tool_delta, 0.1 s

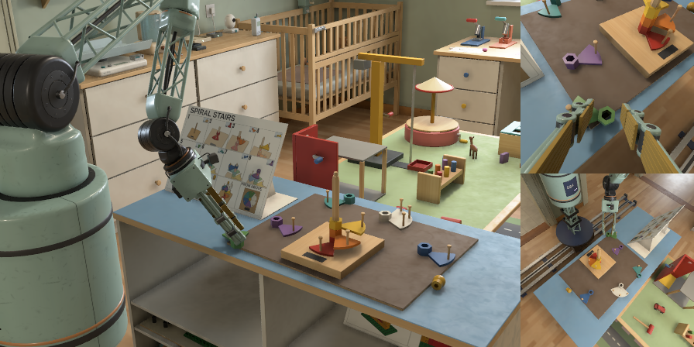R -102 781 1561, 53 85 6, 10 0 -99, 54. Camera 839, -2 37 93, 100 4 0

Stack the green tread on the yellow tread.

R496500511500500500500
